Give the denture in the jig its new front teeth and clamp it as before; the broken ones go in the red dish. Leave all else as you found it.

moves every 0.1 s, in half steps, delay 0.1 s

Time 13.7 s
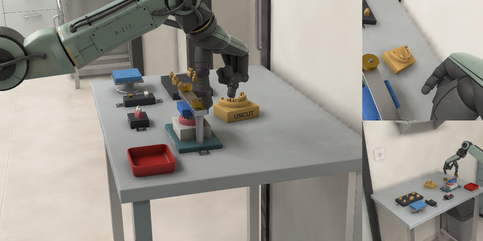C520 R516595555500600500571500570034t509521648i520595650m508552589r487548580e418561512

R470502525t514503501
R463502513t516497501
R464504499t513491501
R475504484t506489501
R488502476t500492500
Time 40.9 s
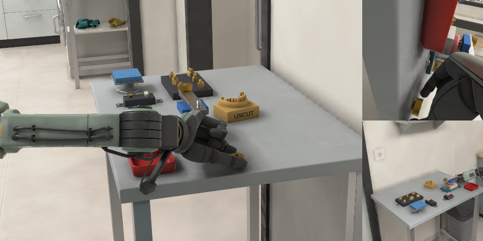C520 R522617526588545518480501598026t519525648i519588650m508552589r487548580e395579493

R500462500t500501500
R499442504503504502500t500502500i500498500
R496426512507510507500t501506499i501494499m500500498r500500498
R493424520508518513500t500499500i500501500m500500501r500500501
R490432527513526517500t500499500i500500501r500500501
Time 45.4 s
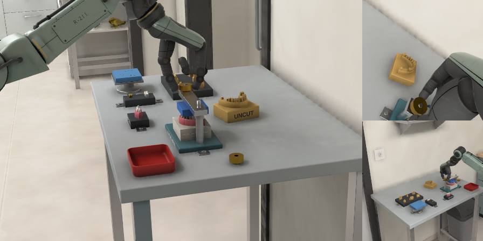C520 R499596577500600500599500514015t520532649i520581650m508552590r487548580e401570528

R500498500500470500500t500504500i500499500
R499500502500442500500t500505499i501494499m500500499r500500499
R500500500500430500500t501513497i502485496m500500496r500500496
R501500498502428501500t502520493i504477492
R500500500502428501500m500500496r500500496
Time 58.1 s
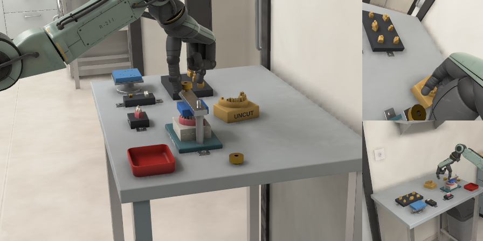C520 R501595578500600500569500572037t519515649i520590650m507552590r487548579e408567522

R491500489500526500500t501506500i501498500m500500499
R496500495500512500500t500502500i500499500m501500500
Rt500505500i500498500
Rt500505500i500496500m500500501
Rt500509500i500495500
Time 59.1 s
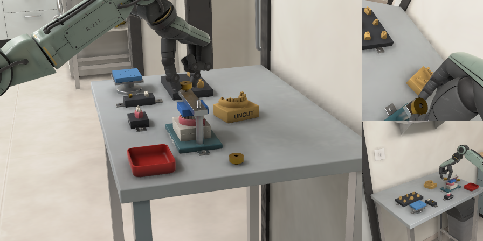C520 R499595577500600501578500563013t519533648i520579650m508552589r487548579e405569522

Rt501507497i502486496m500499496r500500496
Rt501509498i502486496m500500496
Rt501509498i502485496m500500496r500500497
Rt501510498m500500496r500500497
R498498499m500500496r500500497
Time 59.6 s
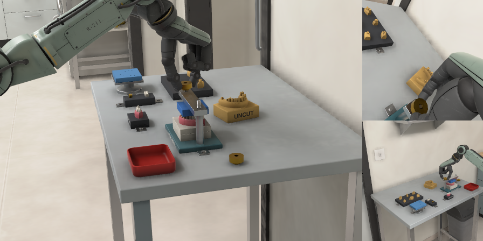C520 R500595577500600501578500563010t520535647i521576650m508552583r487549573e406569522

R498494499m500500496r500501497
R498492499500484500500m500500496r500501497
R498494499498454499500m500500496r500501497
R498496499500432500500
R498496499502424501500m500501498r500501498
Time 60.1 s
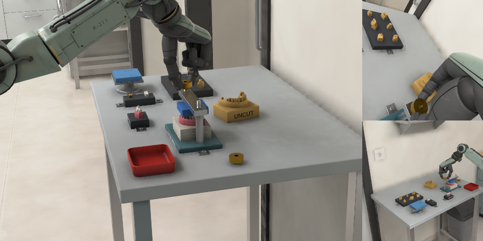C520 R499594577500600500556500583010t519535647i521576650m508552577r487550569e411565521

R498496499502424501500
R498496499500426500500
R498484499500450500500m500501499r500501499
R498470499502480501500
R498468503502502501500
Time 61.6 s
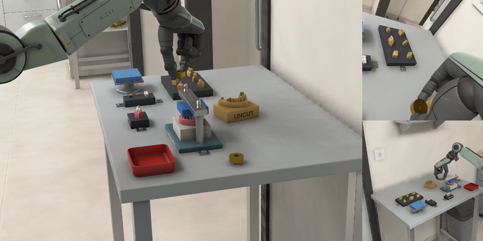C520 R495596593499600500562501579012t519534648i521575650m508554576r487551567e409564528

R492574529501528498500
R493576520501520498500
R497568510500510497500
R498550506
R499532502500500500500
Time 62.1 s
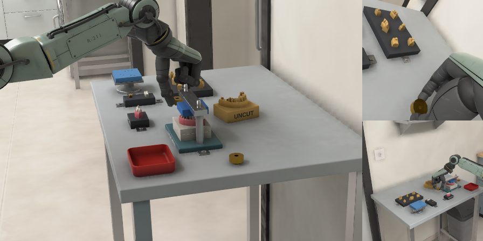C520 R494612597500600500571500570012t519534648i521575650m508554576r487551567e403568529

R498516499
hold
R500500500
hold
R500500500
R500506500
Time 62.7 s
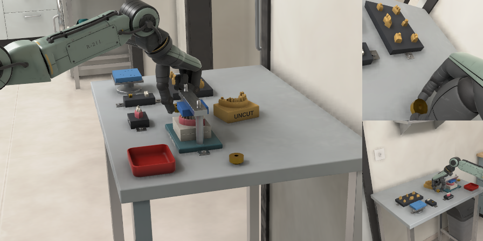C520 R494615597500600500571500570012t519534648i521575650m508554576r487551567e403568529

R500512500
R498514499
R500510500t502509498i502489497
R500508500t501504499i501495499
R500504500t499500500i500501500
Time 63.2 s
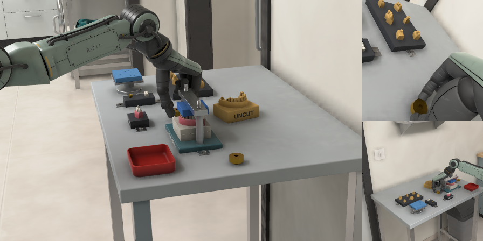C520 R494618597500600500571500570012t520533648i521576650m508554576r487551567e403568529

Rt500499500
Rt500499500
Rt500499500i500501500
Rt500498500i500502500
Rt500494500i499508500m500499503r500499502
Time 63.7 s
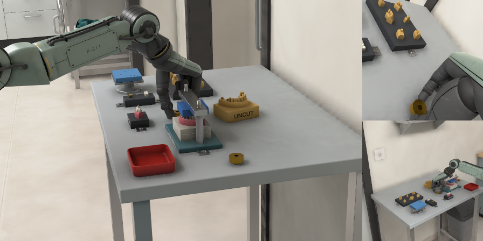C520 R494618597500600500571500570016t519531648i521579650m508554576r487551568e403568529

Rt500494500m500499507r500499506
Ri499506500m500500507r500497508
R500498500m500500507r500498508
R500490500t500500501m500500506r500499506
R500482500m500498505
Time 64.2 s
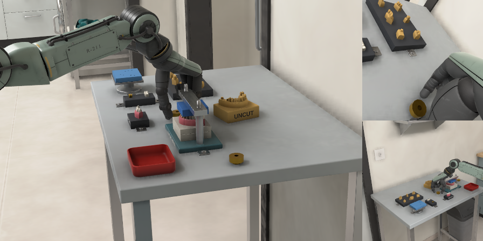C520 R494617597500600500571500570025t519525648i520586650m508553586r487548578e403568529

R500478500m500500504r500500502
R501464496500502500500t500503500i500498500
R501438491500506500500t500505499i500496499
R506420477500512500500t500502500i500499500
R510414458500522500500t500502500i500499500
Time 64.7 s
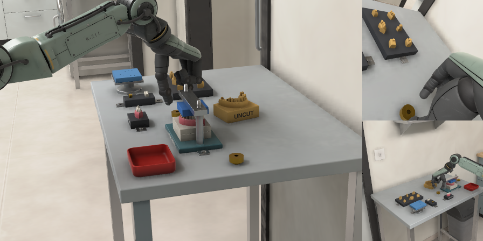C520 R495601593500600500576500565020t519529649i520584650m508553589r487548579e403568529

R515424439500532500500t501506499i501494499m500500498r500500498
R517446426499536502500t500499500i500501500m499500500r500500501
R519468420499536502500i500501500r500500501
R521484416499538502500i499503501
R520496421500536500500m500500501
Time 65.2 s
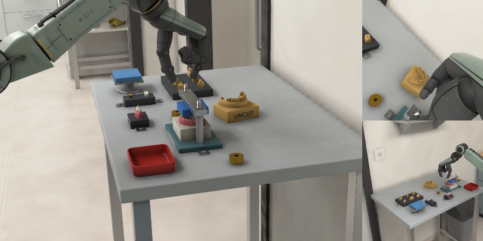C520 R499590575500600501592500539021t519529649i520584650m507553589r487548580e404570524

R516506430498530499500
R511514447497524500500
R507516466497516500500
R506514482
R503508492500502500500
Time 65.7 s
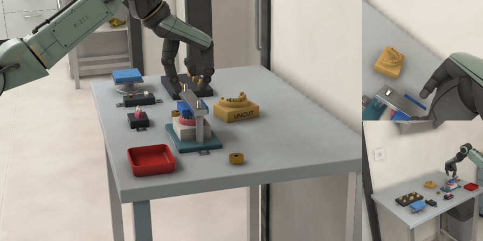C520 R503593562500600500598500520021t519528649i520585650m508552590r487548580e402572520

hold
hold
R500512500498500499500t500501500i500498500
R500526500t501506499i501494499m500500499r500500499
R498528499t500502500i500498500m500500501r499500500
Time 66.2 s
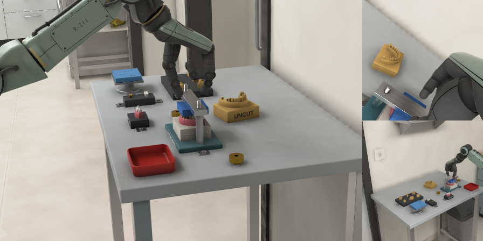C520 R503597562500600500598500520017t520531648i520581650m508552589r487548579e401573520

R500522500t500504500i500496500m500500501r499500500
R500512500i500497500m500500501r500500501
Rt500503500i501495500r501500500
Rt500504500i501495500
Ri499500500
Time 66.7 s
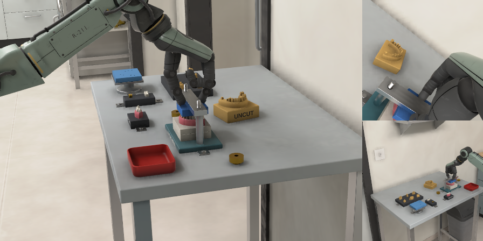C520 R503599562501600500598499520012t520534649i521579650m508552590r487548580e400573519

Rt500501499i500497499
Rt500508498i501491498m500500497r500500498
Rt501514496i502484495m500499496r500500496
Rt502516496i503482495
R500500500t502517495m500500496r500500496
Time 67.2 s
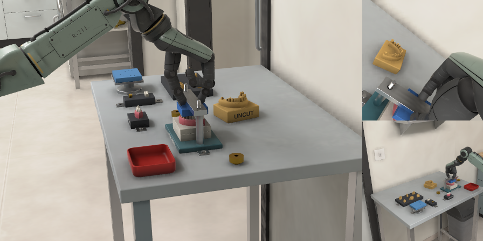C520 R503599562501600500598499520010t520535648i521577650m508552587r487548576e400573519

R499488502m500500496r500500497
R499472502m500500496r500500497
R500458500t501516496m500500496r500500497
R501454498
R517464493m500500496r500501497
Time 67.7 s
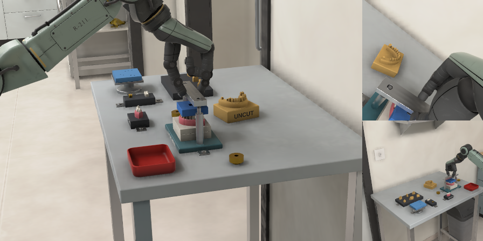C520 R503592562501600500598499520010t520536648i521577650m508552581r487548572e402572520

R542478486
R565500478m500501497r500501497
R582520473
R579542473m500501498r499501498
R566560476500502497500
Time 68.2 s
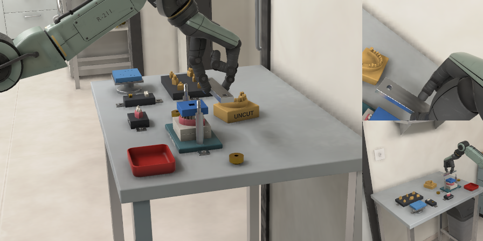C520 R522596555499600500598501520010t519536648i521577650m508553576r486550568e414563519

R550576482m500501499r500502499
R535584486
R520576492
R508562499
R502544501
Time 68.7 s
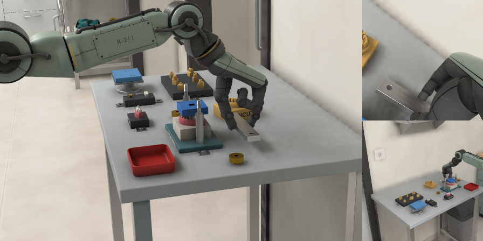C520 R529614553500600500598500519011t519536648i521577650m508554576r487552567e418560518

R498530499t502512497i502487497
R498516499t500504499i500496499
Rt500499500i500501500
R499500502
R499500502t500499500
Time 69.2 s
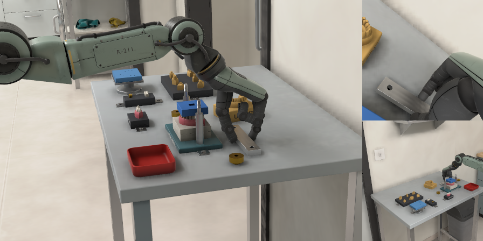C520 R529618553501600500598499519013t519534648i521579650m508554576r487552567e417560518

Ri500501500
Rt500497500i499503500
Rt500495500i499505500m500499504r500498504
Rm500499507r500497507
R500494500m500500507r500497509
R500488500m500500504r500499507
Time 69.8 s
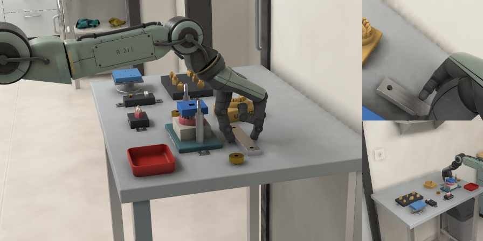C520 R529618553501600500598499519020t519529649i520584650m508553581r487549572e417560518

R500482500m500500503r500500505
R498476499t500499500m500500503r500500503
R496452502t500496500i499503500r500500502
R490428503t500492500i499507499m500500503
R476412510t501490500i500510499m500500503r500500501
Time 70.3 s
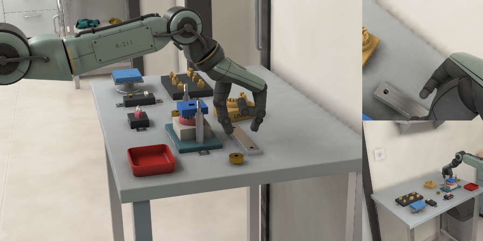C520 R528607553501600500598499519026t519525648i519587650m508553586r487549579e417561518

R457410516t500489500i500511500
R434428524t500490500i500510500m500500502
R414454529m500500502
R414488529
R425514525499498504500
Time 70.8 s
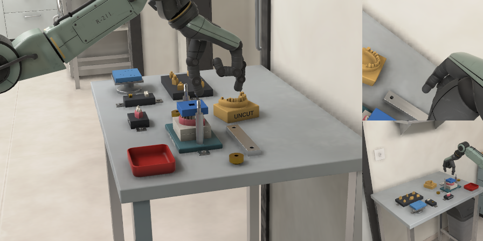C520 R510591559502600500598498519045t519512649i519601650m508553590r487548580e407569520

R450528518
R476530510
R490522503
hold
hold
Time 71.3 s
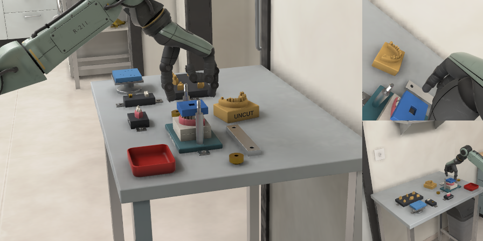C520 R502597562500600500598500520046t519512649i519601650m508553590r487548580e401573520

hold
R501514498
R501528498t500504500i500497500
R498528499t500507500i500494500
R500520500i500491500
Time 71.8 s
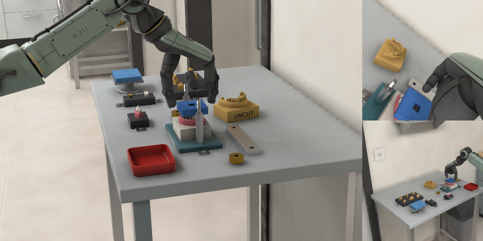C520 R502601562500600500598500520041t519515649i519598650m508553590r487548580e400573519

R500512500t500505500i500495500
Rt500504500i500495500
Ri500501500
Ri501497500
Rt501509499i502489499m500500497r500500497
Rt501517497i502481497m500499496r500500496
Rt501519497i502479497
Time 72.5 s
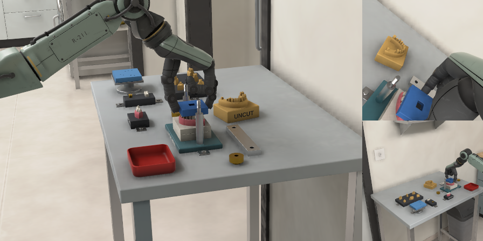C520 R503603562500600500598500520033t519521648i520593650m508553587r487549577e399574519

Rt501520497i502478497m500500496r500500496
Rt502520497m500500496
R500494500m500500496r500500497
R500486500i503479496m500500496r500501497
R500480500
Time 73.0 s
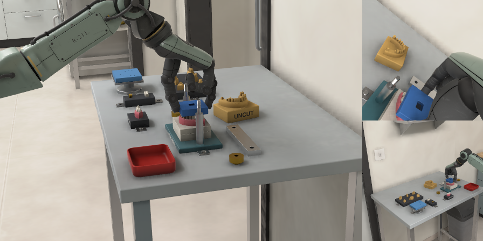C520 R503601562500600500598500520032t520521649i519592650m508552581r487549572e400574519

R496476499m500500496r500501497
R485470497
R469470495m500501497r500501497
R444484489
R423504484
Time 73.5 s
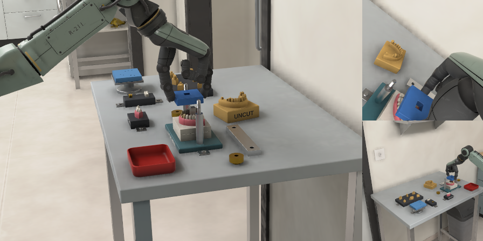C520 R498595561500600500598500520032t520521649i520592650m508553577r487550569e396576518

R417526482m500501499r499501499
R420544484
R435562488
R453572490
R470568493
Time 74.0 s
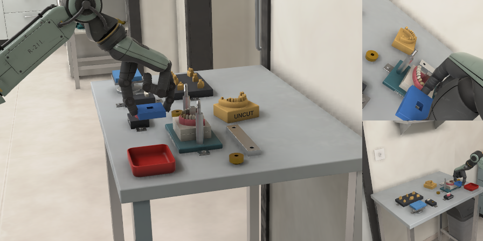C520 R476608556500600500598500520033t520521649i520592650m508554576r486551567e377585511

R485556497
R496540499
R499526502t501515498i502484498
R500512500t500505499i500495499
R500504500t500499500i500501500
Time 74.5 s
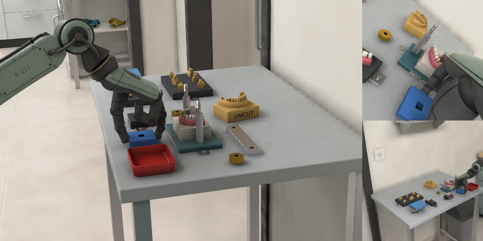C520 R474618556500600499598500520034t520520649i520592650m508554576r486551567e372587509

R500502500
R500500500i500501500
Rt500499500
Rt500497500i500503500
Rt500493500i500507500m500499504r500499503
Rt500493500i500507500m500498508r500499506
Ri500504500m500498509r500499507
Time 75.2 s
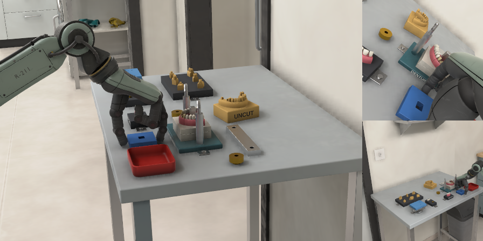C520 R474618556500600500598500520044t519513649i519600650m508553580r486550570e372587509

R500494500t500498500m500500508r501499507
R500488500m500500506r501499506
R500480500r501499505
R500476500t500501500i500499500m500500502r500499503
R504464501498494496500t500505500i500496500
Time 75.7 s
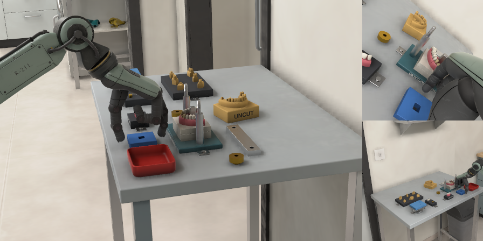C520 R474614556500600500598500520046t520511649i519601650m508552589r487549579e373586509

R509450501494488491500t500508500i500492500
R515448503489484487500t500511500i500490500
R519458504485478484500t500511500i500489500
R523470502484476481500t500510500i501489500
R526478502485476479500t500510500i501489500
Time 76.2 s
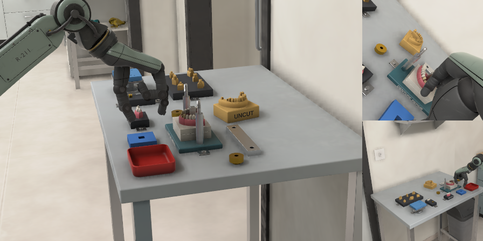C520 R480603556514598490592490537025t520525649i520587650m508552589r487548580e376585511

R526484502485476479500t500510500i501489500
R528488503484476481500t500510500
R528492503484476481500t500504500i500495500
R528496503485476479500t500504500i500496500
R526500502487474481500t500501499
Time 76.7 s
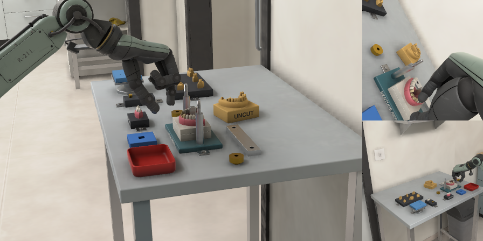C520 R489599557538591481576481562008t520536649i521575650m508552589r487548580e376585511

R525502503486476482500t500508498i501492498m500500498r500500498
R523504502487478483500t500502500i500499500m500500501r500499500
R519506501489482485500t500505499i501495499m499500500r500500499
R514508501494488488500t500497501i500503501m500500501r500500501
R510510500496492492500t500499501
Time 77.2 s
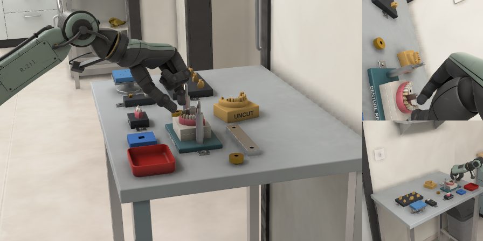C520 R495600557553582480562479576002t520540648i522571650m508552589r487548579e375586509

R506508499t500498501i499504501
hold
hold
R500510500
R500520500499498502500
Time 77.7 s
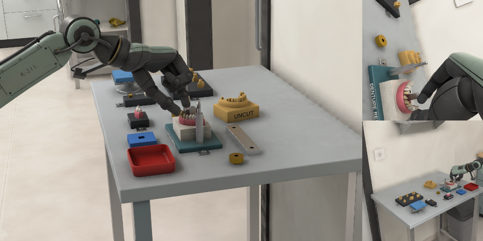C520 R496602557554582480561479576004t520539649i521573650m508552589r487548580e375586509

R500522500
R500518500500500500500
R498514499
R498512499
R500508500
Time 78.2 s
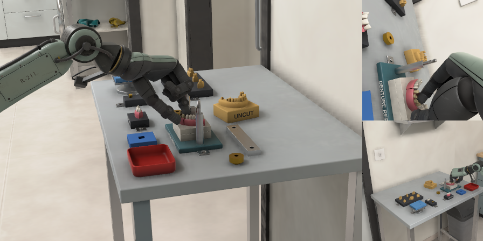C520 R496607557553582480560479577005t520539649i521574651m508552589r487548580e374586508

hold
hold
Rt500503500i500498500
Rt500506500
Rt500506500
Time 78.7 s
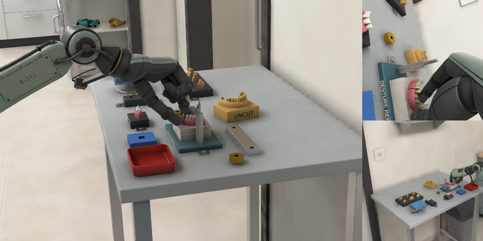C520 R496607557554582480560479577002t520542649i521574651m508552589r487548580e374586508

Rt499506500
Rt499505499i500499499
Rt500505499
Rt501502499i501494499
Rt501505498i502490498m500500497r500500497
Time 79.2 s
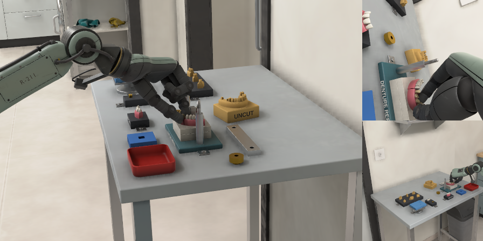C520 R496607557554582480560479577000t519549648i521574650m508552589r487548580e374586508

Rt501508497i502486496m500500496r500500496
Ri502487496
Rm500500496r500500496
Rm500500496
Rm500500496r500500497
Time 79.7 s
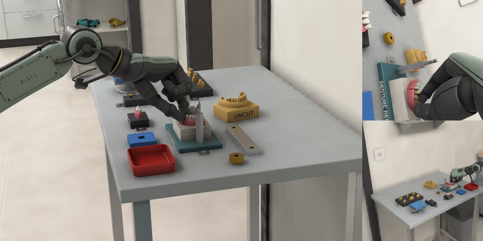C520 R496607557554582480560479577000t520552647i521571650m508553583r487548573e374586508

Rm500500496r500501497
Rm500500496r500501497
Rr500501497
R501504498m500500497r500501497
R503502500m500501497
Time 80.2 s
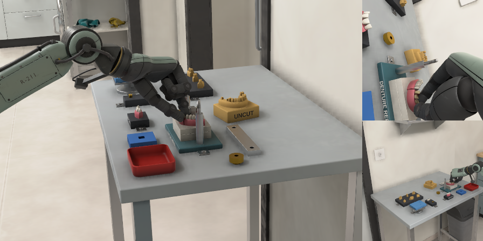C520 R496607557554582480560479577000t520552647i521571650m508553578r487550569e374586509

R503500500r500501498
R501496498r500502499
R501492498
R501490498t500505498i501492497
Rt500502499i501496499
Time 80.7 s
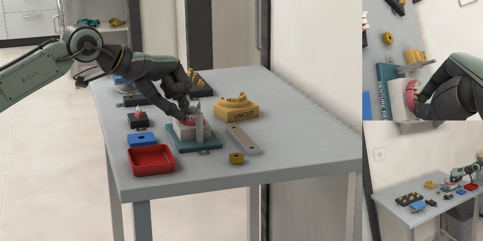C520 R496605557553582480561479577000t520550647i522569650m508554576r487552567e375586509

Rm500500501r500499501
hold
hold
R500494500
R500490500t500502499i500497499m500500502r500500501
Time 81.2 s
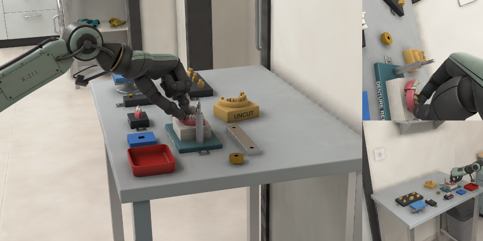C520 R496605557553582480561479577000t520550647i522570650m508554577r487551568e375586509

R500486500r500500502
R500482500t501501500i500499500m500499503r500499502
R500478500m500499503r500499503
R500478497
R491480481i500498499m500500502
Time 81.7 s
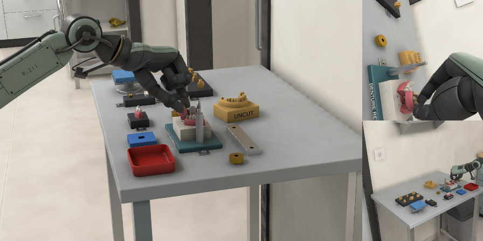C520 R496599556554582480560479577000t520549648i522570650m509553581r487550572e376586509

R483482463r500500501
R474490447
R470498439
R470502436
R470506436
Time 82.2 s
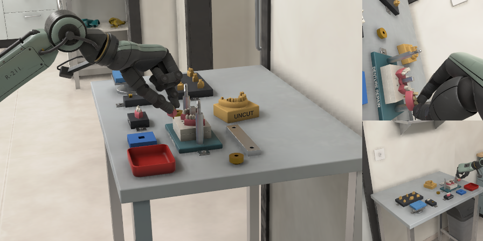C520 R488598541554582480560479577000t520549648i522570650m509553582r487550573e368588503

R471512434t500503499i500498500
R470516436t500504499i500497500
R472522440m500500499r500500499
R474526447t500502499i500498499
R484528464i500497499
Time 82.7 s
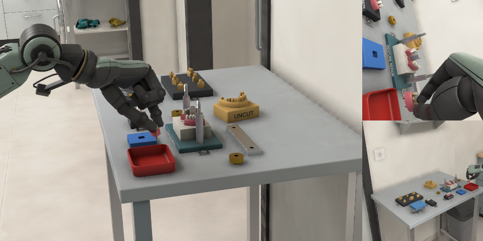C520 R481602526554582480560479577000t520550648i521569650m509553581r487550572e356590498

R491524481t500502499m500500501r500500501
R497514493t500503500
hold
R500500500
hold
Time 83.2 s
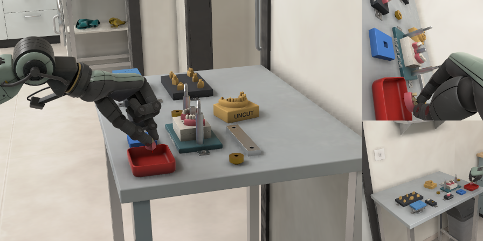C520 R480606523553582480560479577000t520550648i521569650m509553582r487550573e353590498

R500502500
R502516504
R504530505
R503532502
R500526500i500498499
R498514499t500501500i500499500
